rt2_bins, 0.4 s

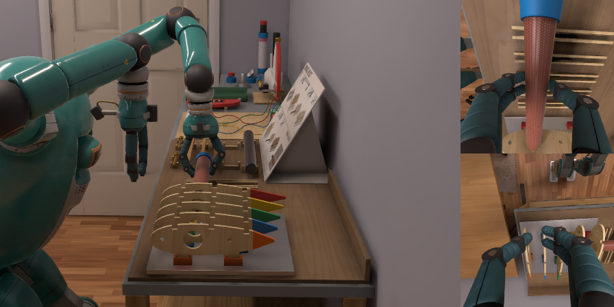R 315 -307 201, 0 0 -100, 0 100 0, 15, tips 0 -17 146, 12 15 147, -12 15 146. L 432 73 78, 4 -4 -100, 100 0 4, 31, tips 0 23 145, 12 -24 146, -12 -24 147. Base. Camera 504 -1585 628, 0 96 -29, 100 0 1

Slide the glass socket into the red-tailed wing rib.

0 128 128 128 128 128 128 225 128 128 128 128 128 128 128 128 128 128 123 128 128 128 128 223 128 128 128 128 128 128 128 128 128 128 128 128
